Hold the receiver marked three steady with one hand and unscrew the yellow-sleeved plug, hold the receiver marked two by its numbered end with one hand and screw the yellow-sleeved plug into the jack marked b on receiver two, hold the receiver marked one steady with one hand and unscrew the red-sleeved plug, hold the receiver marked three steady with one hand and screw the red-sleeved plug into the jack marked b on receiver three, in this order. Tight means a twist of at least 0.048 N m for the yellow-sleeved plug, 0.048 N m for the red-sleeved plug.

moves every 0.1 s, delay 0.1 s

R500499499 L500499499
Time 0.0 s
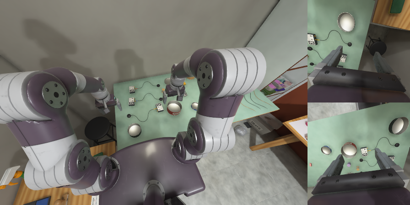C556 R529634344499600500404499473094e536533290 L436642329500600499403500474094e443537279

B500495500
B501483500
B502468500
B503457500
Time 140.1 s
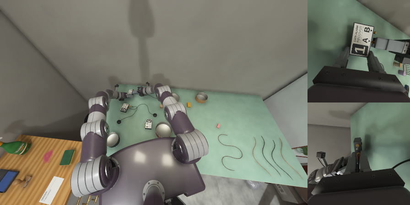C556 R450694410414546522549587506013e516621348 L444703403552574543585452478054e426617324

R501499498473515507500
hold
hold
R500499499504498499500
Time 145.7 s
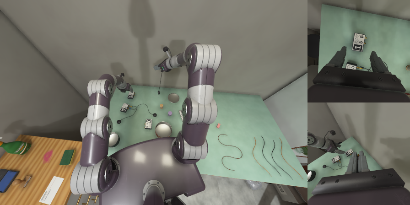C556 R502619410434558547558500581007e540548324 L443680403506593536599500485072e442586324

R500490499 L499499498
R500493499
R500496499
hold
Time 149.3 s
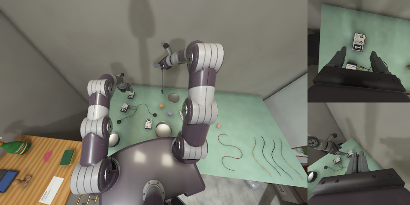C556 R502615410434558548559500581007e540547322 L443680403506593536599500485072e442586324

hold
hold
hold
hold
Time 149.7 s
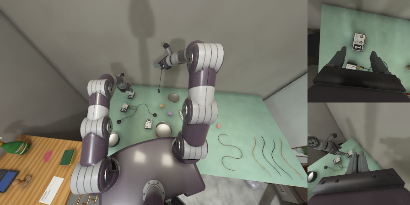C556 R502615410434558548559500581007e540547322 L443680403506593536599500485072e442586324

hold
hold
hold
hold
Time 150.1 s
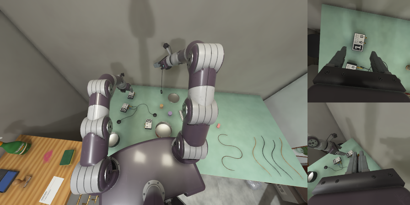C556 R502615410434558548559500581007e540547322 L443680403506593536599500485072e442586324

hold
hold
hold
hold
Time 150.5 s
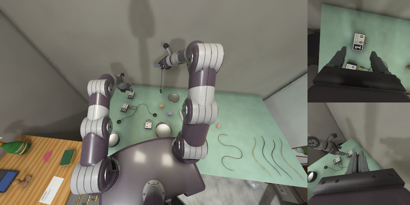C556 R502615410434558548559500581007e540547322 L443680403506593536599500485072e442586324

hold
hold
hold
hold
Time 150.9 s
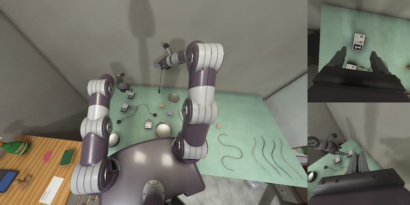C556 R502615410434558548559500581007e540547322 L443680403506593536599500485072e442586324

hold
hold
hold
hold
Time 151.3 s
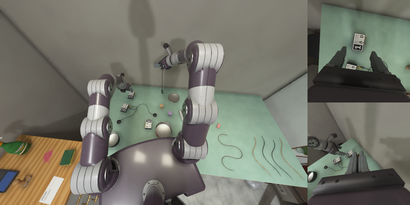C556 R502615410434558548559500581007e540547322 L443680403506593536599500485072e442586324

hold
hold
hold
hold
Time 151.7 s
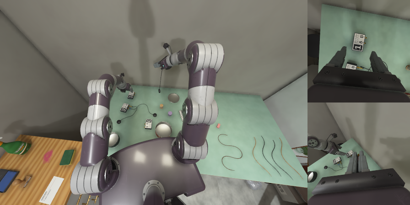C556 R502615410434558548559500581007e540547322 L443680403506593536599500485072e442586324

hold
hold
hold
hold
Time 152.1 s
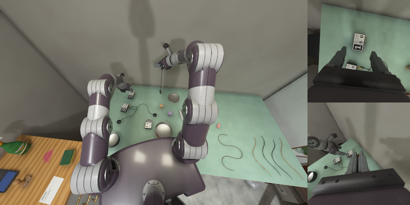C556 R502615410434558548559500581007e540547322 L443680403506593536599500485072e442586324

hold
hold
hold
hold
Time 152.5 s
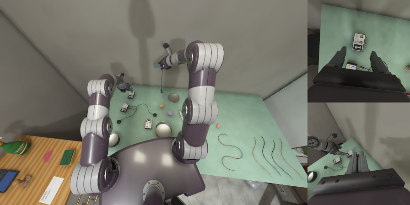C556 R502615410434558548559500581007e540547322 L443680403506593536599500485072e442586324

hold
hold
hold
hold
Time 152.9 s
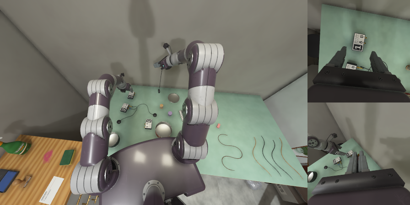C556 R502615410434558548559500581007e540547322 L443680403506593536599500485072e442586324

hold
hold
hold
hold
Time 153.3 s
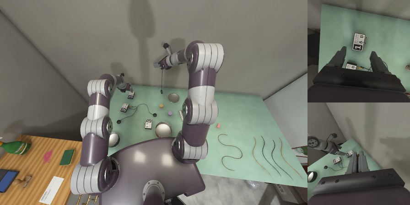C556 R502615410434558548559500581007e540547322 L443680403506593536599500485072e442586324

hold
hold
hold
hold
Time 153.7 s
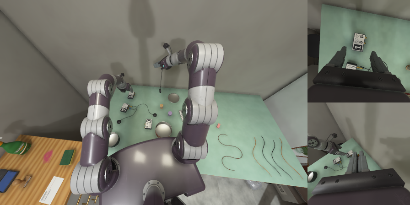C556 R502615410434558548559500581007e540547322 L443680403506593536599500485072e442586324

hold
hold
hold
hold
